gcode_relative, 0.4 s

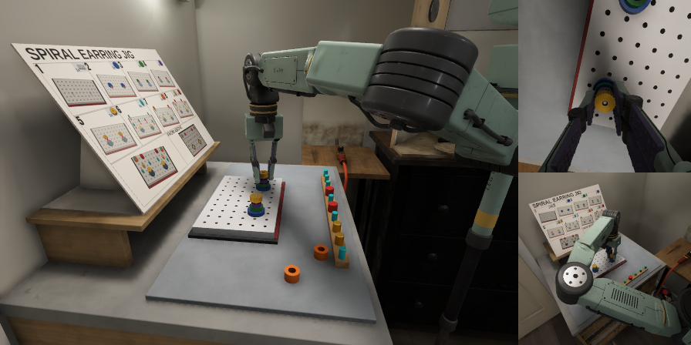R 688 -65 74, 0 0 -100, 96 28 0, 22. Base. Camera 601 588 345, 14 -91 -38, -99 -14 -1

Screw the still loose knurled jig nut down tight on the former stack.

G91 G1 X-0.5 Y-0.4 Z-0.1 A0.0 B0.1 C-11.3 S0.2
